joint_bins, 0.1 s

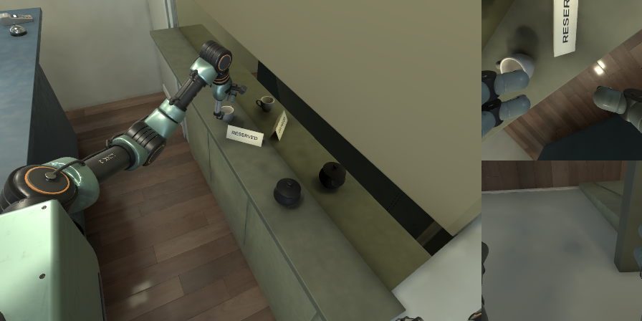R joints 57 0 59 0 -116 -90, 657 -237 1200, 0 0 -100, 0 100 0, 126, tips 0 -75 146, 12 74 147, -12 74 147. L joints 51 44 72 23 -109 23, 580 604 1295, 23 24 -94, -69 -65 -33, 50, tips 0 34 131, 12 -33 132, -12 -33 132. Torso joints 924. Camera 258 -155 1865, 32 62 -71, 90 -43 3

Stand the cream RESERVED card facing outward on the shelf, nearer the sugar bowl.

128 128 128 128 128 128 255 128 128 128 128 128 128 128 128 128 129 128 127 128 127 129 101 128 128 128 128 128 128 128 128 128 128
